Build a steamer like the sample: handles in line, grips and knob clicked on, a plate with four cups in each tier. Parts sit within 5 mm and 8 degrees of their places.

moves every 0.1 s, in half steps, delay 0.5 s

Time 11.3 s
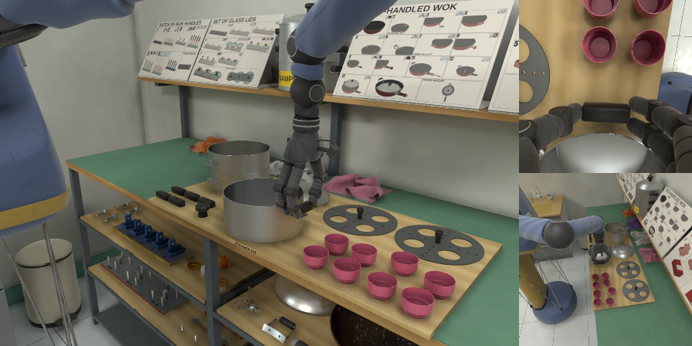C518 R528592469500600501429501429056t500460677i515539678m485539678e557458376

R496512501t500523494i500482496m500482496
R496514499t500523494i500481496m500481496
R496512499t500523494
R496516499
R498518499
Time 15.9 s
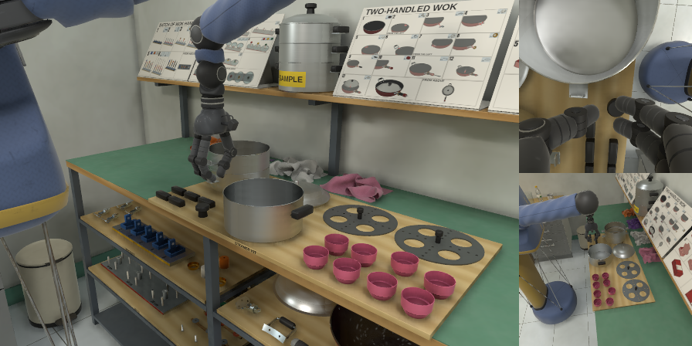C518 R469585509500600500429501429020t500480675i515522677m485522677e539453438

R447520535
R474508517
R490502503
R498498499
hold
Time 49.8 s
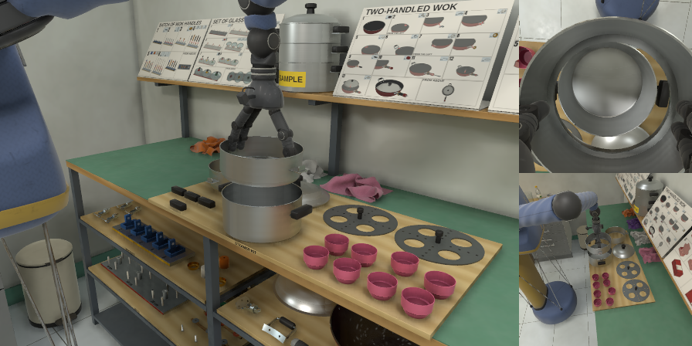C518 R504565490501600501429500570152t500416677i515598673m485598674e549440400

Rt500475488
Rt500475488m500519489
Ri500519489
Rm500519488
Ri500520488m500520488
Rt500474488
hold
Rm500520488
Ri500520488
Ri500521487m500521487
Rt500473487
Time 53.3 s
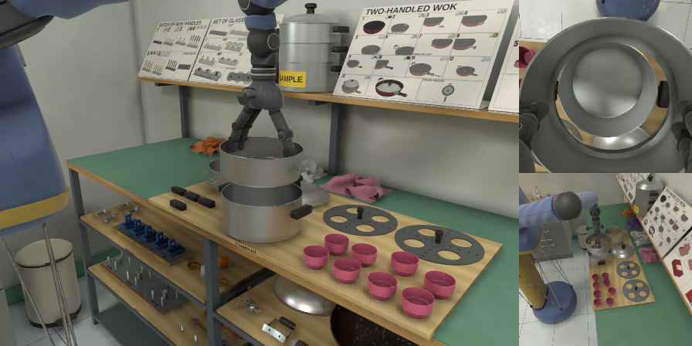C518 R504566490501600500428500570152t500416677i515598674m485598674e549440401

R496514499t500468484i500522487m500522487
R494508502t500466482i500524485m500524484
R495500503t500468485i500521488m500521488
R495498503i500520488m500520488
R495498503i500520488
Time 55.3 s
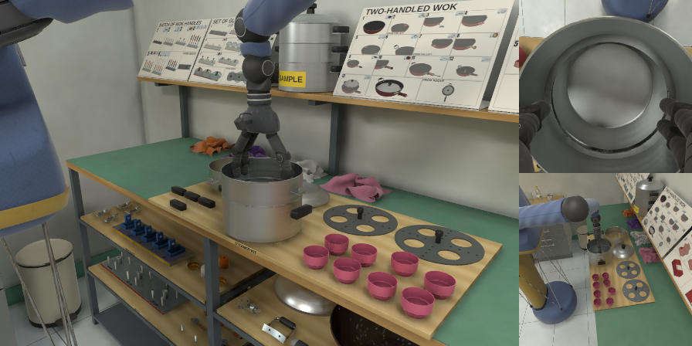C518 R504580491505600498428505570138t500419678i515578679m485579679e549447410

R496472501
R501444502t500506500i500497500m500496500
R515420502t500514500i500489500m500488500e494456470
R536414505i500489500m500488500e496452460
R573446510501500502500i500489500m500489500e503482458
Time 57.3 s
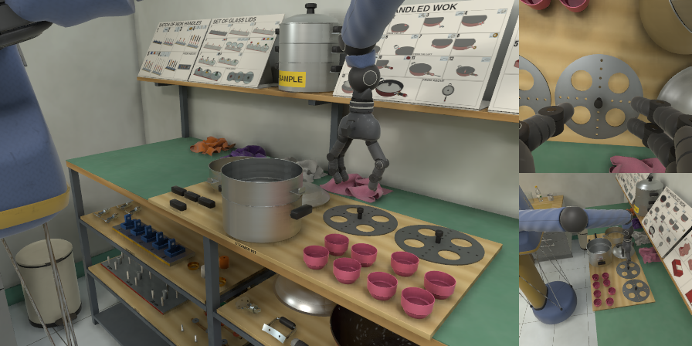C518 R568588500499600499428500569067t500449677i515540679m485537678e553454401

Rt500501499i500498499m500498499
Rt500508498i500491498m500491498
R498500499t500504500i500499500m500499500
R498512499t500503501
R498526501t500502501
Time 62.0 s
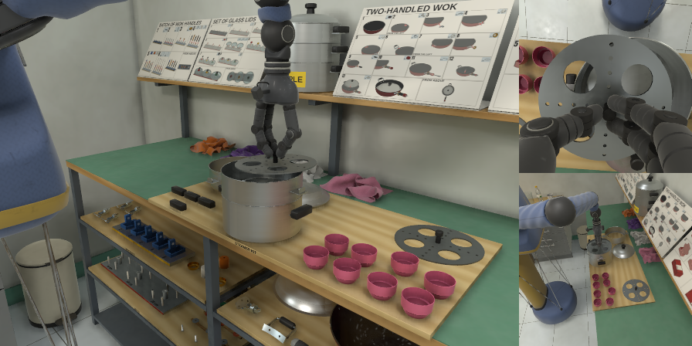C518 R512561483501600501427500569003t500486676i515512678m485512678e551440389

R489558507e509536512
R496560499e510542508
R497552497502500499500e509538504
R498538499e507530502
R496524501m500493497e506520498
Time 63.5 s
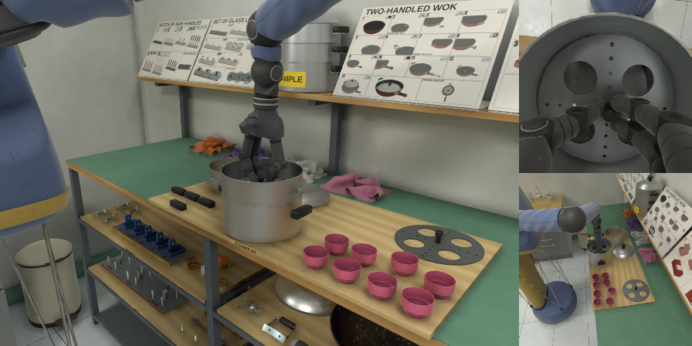C518 R504582491497600504428495570017t500479676i515519678m485519678e553454400

R508434481498494501500t500487500i500513500m500512500
R519428462494488500500t500479500i500521500m500520500e498456453
R537448435490480501500t500483500m500517500e500464438
R548476415488472501500e504482429
R555494403486470502500e505494426
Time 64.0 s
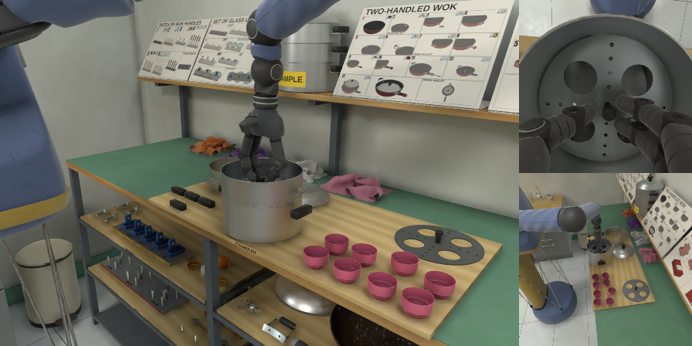C518 R504580491497600504428495570023t500477677i515522678m485522678e553453400

R557498400484470502500e505500431
R555500403485470504500e504502429
R550510408486470504500e503506439
R540546425488476503500e506524467
R529582445490482503500
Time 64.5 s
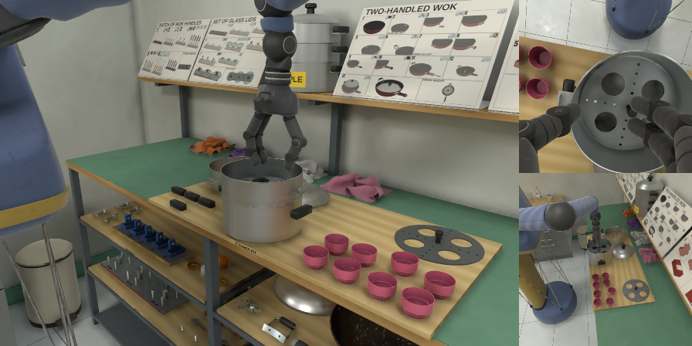C518 R512567477497600498419498558062t500457677i515542678m485541678e553444385

R524600457492486500500
R521596461494488500500e513552501
R514576467496490501500e508540500
R508548477498494501500
R503522487
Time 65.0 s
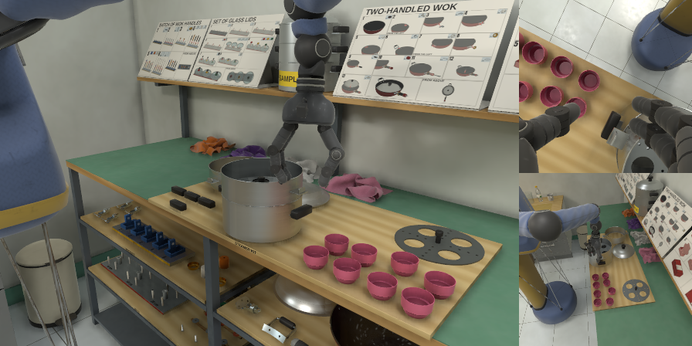C518 R527571452495599486406500535064t500456677i515543678m485543678e554445368

hold
hold
hold
hold
R498522501
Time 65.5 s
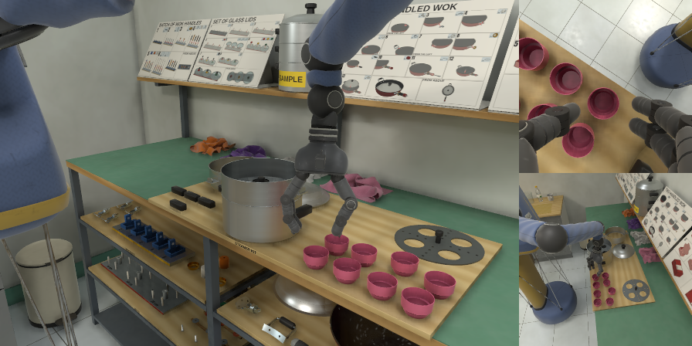C518 R532594443495598480403500525064t500456677i515543678m485543678e557457368

R498546499
R499554498
R501550498t500504500i500496500m500496500e505528511
R499530498t500505500i500495500m500495500
Rt500505500i500495500m500495500
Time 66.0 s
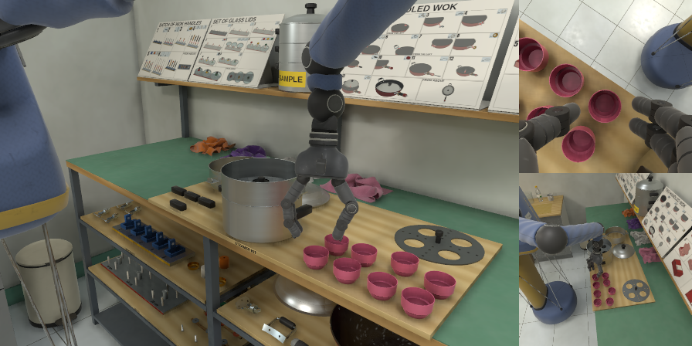C518 R533595442495598480403500525064t500456677i515543678m485543678e557458368

R496496499t500505500i500495500m500495500
Rt500505500i500495500m500495500
Rt500503500i500498500m500498500
Rt500506499i500495499m500495499
Rt500509497i500493498m500493498
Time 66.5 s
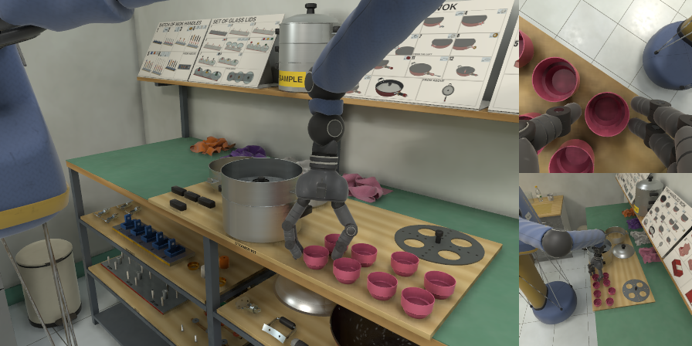C518 R533608442495598480403500525059t500458677i515541678m485540678e558464371

R498492501t500510497i500492498m500492498
R498474501m500492499
R494448502t500508499
R488420509500498500500i500493499
R478400520498494501500m500494499e490446503
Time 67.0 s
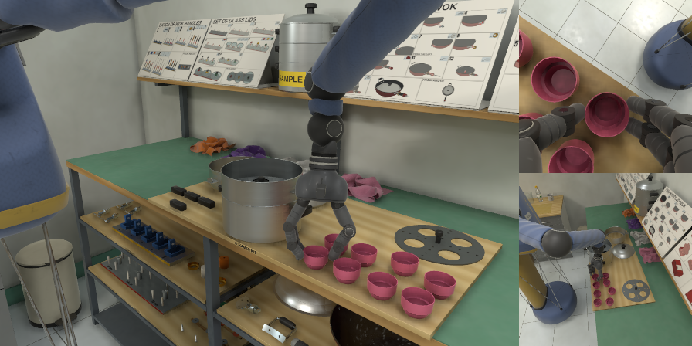C518 R533608442495598480403500525048t500464677i515535678m485535678e558465371

R468392535498492501500t500506499i500495500m500495499e487436522
R460394546498490499500t500505499i500497500m500496499e486440535
R457396550498490501500t500503499m500498499e483442539
R454400553498490501500t500502499i500498499e481442546
R444420564498486501500t500501500i500499500m500499500e480450567
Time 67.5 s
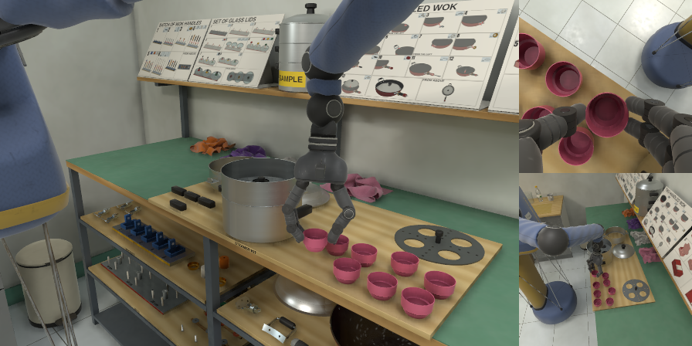C518 R532595443495598481403500524045t500466676i515534678m485533678e558460368

R433444577498484501500t500502500e480460588
R428470587498482501500t500505499i500497499m500497499e480478605
R427490585498482501500t500506499i500496499m500496499e478484605
R443508565501486502500m500495499e473482588
R463514541501492502500e476476558
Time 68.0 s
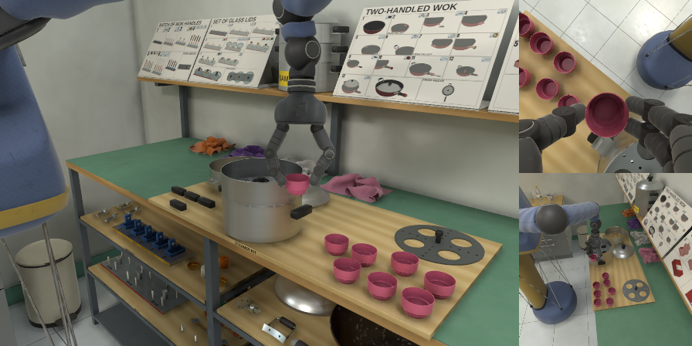C518 R521567456498598480401501514047t500465676i515534678m485534678e553442377

R482508517502496501500e486486526
Rt500505499m500496500
Rt500504499m500497500
R498498499
R496502501i500497499
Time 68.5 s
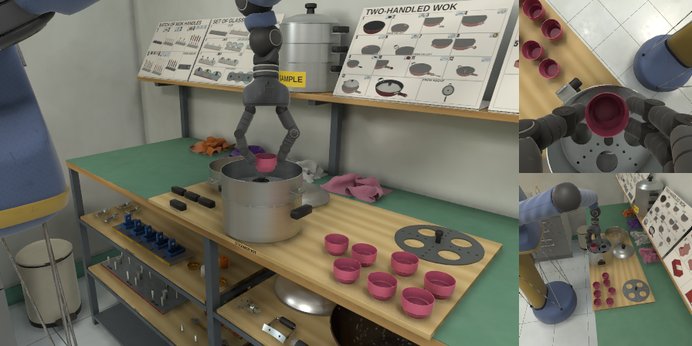C518 R505564476501598479400501500047t500465677i515534678m485534678e546433404

R495514503t500503499
R497530505498502501500
R497548503i500498500
R499558502t500505499i500497500
R498554501t500506499i500496500m500496499e507536519
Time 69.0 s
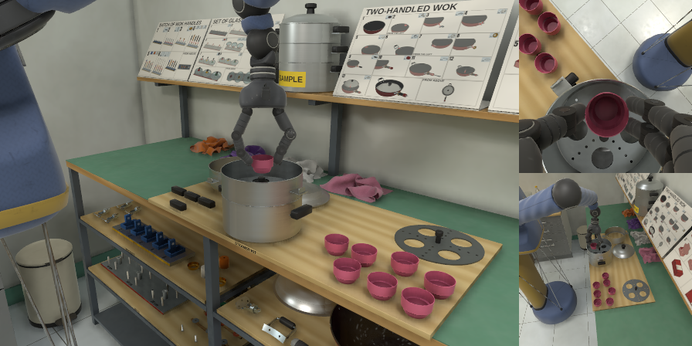C518 R504565477501598480400500498047t500465677i515534678m485534678e544431408

R496544499
R494532500i500496499
R496522499t500504499i500497499m500497499
R498512499t500501500i500499500m500499500
R498502499499500498500t500499500i500501500m500501500
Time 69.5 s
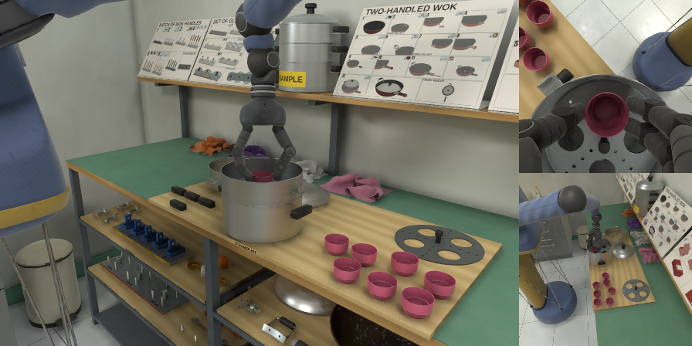C518 R504577478500598479400500499047t500465676i515534678m485534678e546438412

Rt500498500i500502500m500502500
Rt500497500i500504500m500504500
R498498501t500496500i500505500m500505500
Rt500495500m500506500
Rm500506500
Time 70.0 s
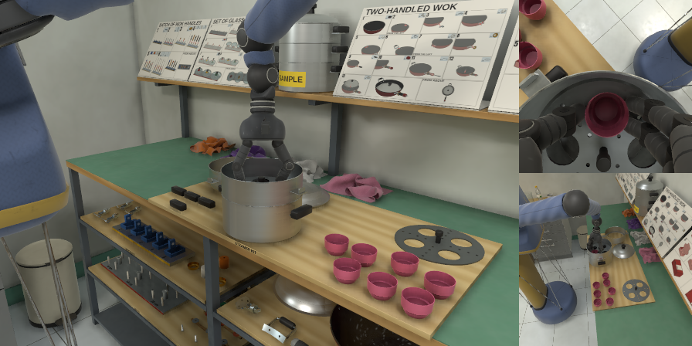C518 R504584478500598479400500499047t500464677i515535678m485534678e547444415

Rt500498500
Rm500504501
R496494501
R496476501
R498454499m500499500
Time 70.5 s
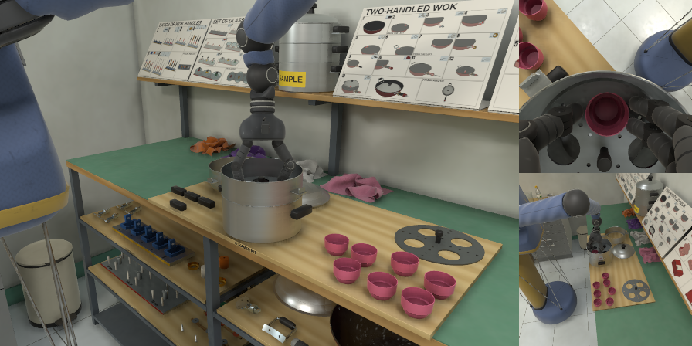C518 R504584478501598478400500499057t500459677i515540678m485539678e546444415

R501424496502500499500m500498500e493454467
R510408491504500501500t500497500i500503500m500500499e489438451
R539432475511500501500e504450412
R570470459519500501500e522484372
R586496451525500500500t500499500
R586504451525500500500
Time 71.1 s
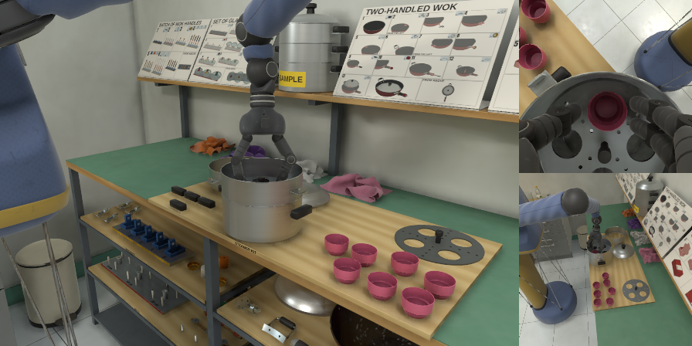C518 R504579478501598479400501499061t500458677i515540678m485543679e546441413

R584508451525500500500
R581514454525500500500e514550349
R575524456524500498500e507556360
R568546461522500498500e505568377
R555572467518500499500e505576410
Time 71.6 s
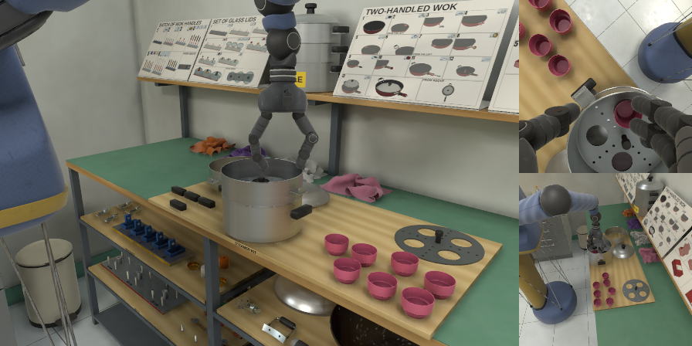C518 R517566471500600492400500499065t500456676i515543678m485543678e549432386

R538590480512500499500e508570452
R522594488508500498500e509564481
R509576496e511566485
R503548495504500499500e506560484
R499522496e502536485
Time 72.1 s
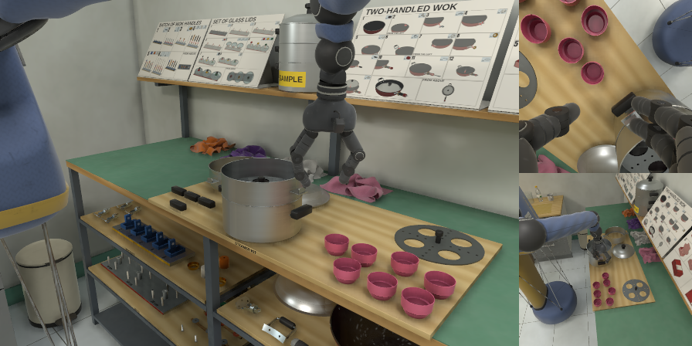C518 R540573459500599514400500499065t500456676i515543678m485543678e552446348

hold
hold
hold
hold
R497498503
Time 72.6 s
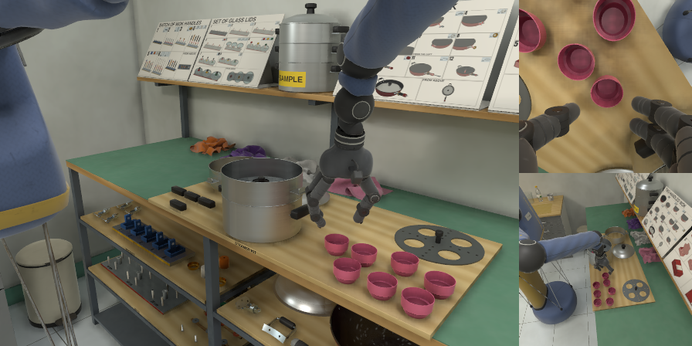C518 R547594455500598520400500499065t500456676i515543678m485543678e555462341

hold
hold
R496520501e504536493
R496544501e507566494
R497556497e505568497
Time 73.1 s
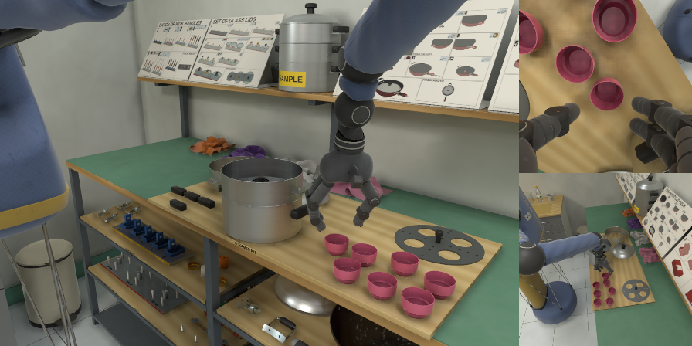C518 R547595455500598521400500499065t500456676i515543678m485543678e555464340

R499550498t500504500i500496500m500496500e503552497
R498528499t500505500i500495500m500490500e501528496
Rt500505500i500495500m500495500e499510498
R496496499t500505500i500495500m500495500
Rt500505500i500495500m500497500
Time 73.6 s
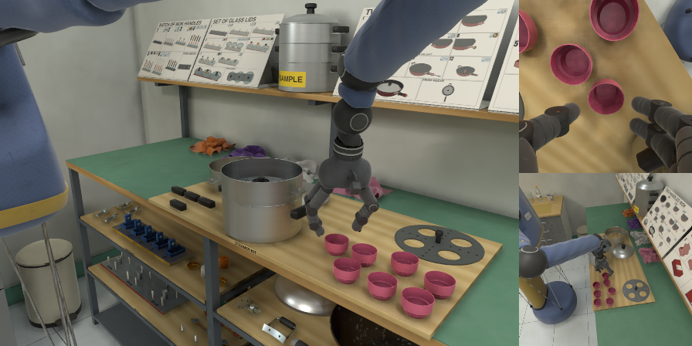C518 R547600456500598521400500499065t500456676i515543678m485543678e555470340

Rt500502500i500498500m500499500
R498498501t500505499i500496499m500496500
Rt500502500i500498500m500499500
Rt500506499i500496499m500496499
Rt500509498i500493499m500494499
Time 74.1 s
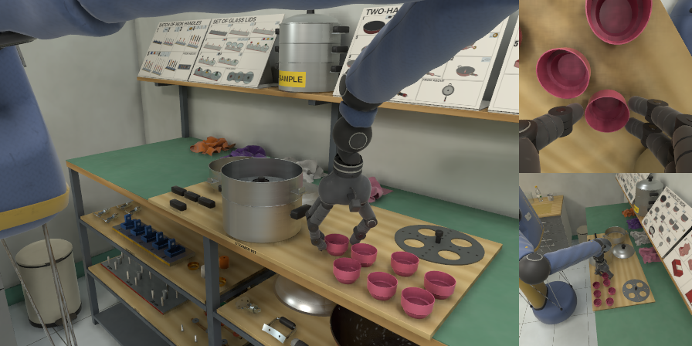C518 R547607455500598521400500499054t500461677i515538678m485537678e556477340

R498492501
R498474501i500492499m500493499
R496450501t500506499i500494499m500495499
R494420502t500505499i500495499m500496499e494466483
R491396504t500504499i500497499m500497499
R484384517t500503500m500498500
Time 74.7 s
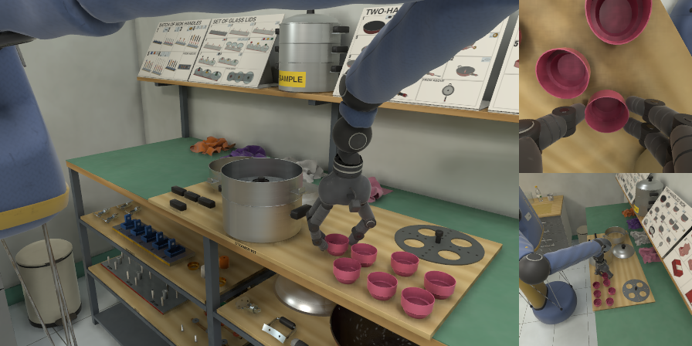C518 R547607455500598521400500499046t500465676i515534678m485534678e556477340

R474388527t500502500i500498500m500499500e497456511
R466396542e500448531
R454406551e502450547
R441428567e506456571
R430450578t500502500m500499500e507462591
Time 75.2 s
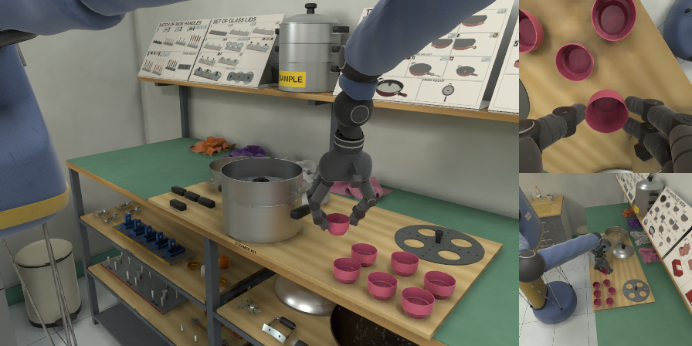C518 R547591456500598522400501499045t500465676i515533678m485533678e555470336

R423472586i500498500e506472604
R422486589t500501500e504482611
R422492589500500500500i500499500m500499500e501486614
R422494589e496486613
R421498585m500499500e492492610
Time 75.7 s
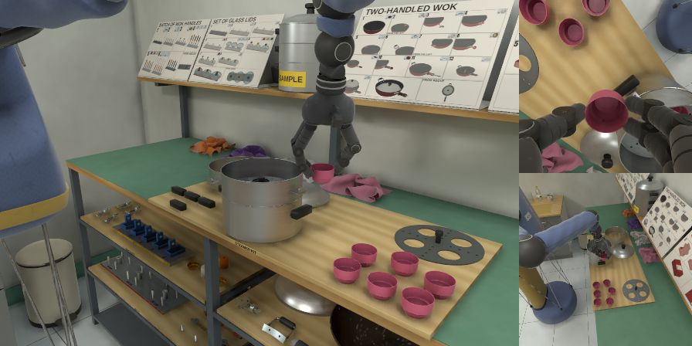C518 R536566468500598522400501499046t500465677i515534678m485534678e555457347

R426500579m500499500e488496602
R444506562
R463514541m500499500
R480510518
hold
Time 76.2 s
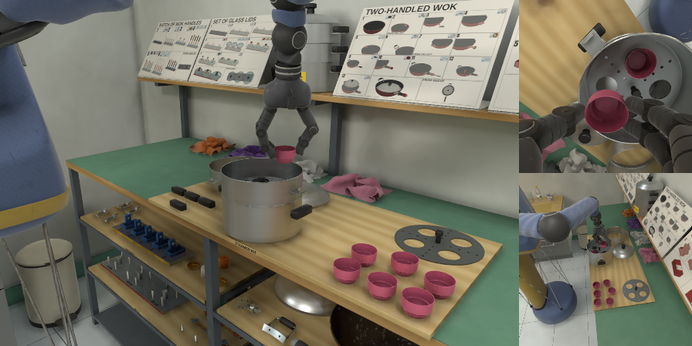C518 R516562492501598521400501499047t500464677i515534679m485534678e555449379

hold
hold
R496498501
hold
hold
